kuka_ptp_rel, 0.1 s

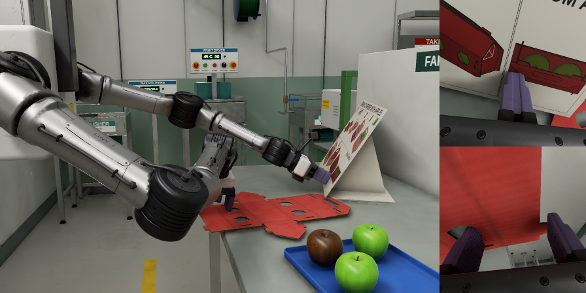R joints 55 22 -73 102 69 -85 -23, 446 0 870, -9 27 -96, -99 -11 6, 82. L joints 76 13 -109 41 23 -14 -98, 824 132 894, 86 -22 -46, -24 -97 1, 0. Torso joints 342. Base. Camera 336 -967 1209, 14 97 -18, 99 -14 -2

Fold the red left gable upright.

R: PTP_REL {A1 -0.01, A2 0.08, A3 0.02, A4 0.03, A5 0.03, A6 0.00, A7 -0.05}
R: GRIP(80.4)
